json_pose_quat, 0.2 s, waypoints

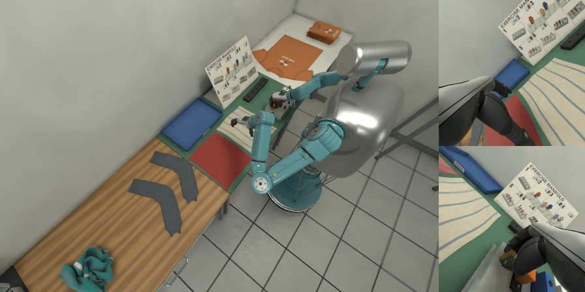R 400 -66 70, 8 0 -100, 100 -1 8, 9, tips 15 34 124, 24 58 125, 6 58 125. L 425 259 158, 0 0 -100, -100 0 0, 96, tips 15 12 123, 21 -106 124, 4 -106 125. Base. Camera 141 807 1064, 31 -37 -87, -78 -62 -1
{"right": {"position": [0.400, -0.066, 0.070], "rotation": [0.028, 0.709, 0.704, 0.030], "gripper": 0.009, "thumb": [0.015, 0.034, 0.124], "index": [0.024, 0.058, 0.125], "middle": [0.006, 0.058, 0.125]}, "left": {"position": [0.425, 0.259, 0.158], "rotation": [0.000, -0.707, 0.707, 0.000], "gripper": 0.096, "thumb": [0.015, 0.012, 0.123], "index": [0.021, -0.106, 0.124], "middle": [0.004, -0.106, 0.125]}, "base": [0.000, 0.000, 0.000]}

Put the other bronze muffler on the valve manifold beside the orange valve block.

{"right": {"position": [0.400, -0.066, 0.057], "gripper": 0.000, "thumb": [0.016, 0.045, 0.121], "index": [0.022, 0.051, 0.123], "middle": [0.006, 0.053, 0.122]}}
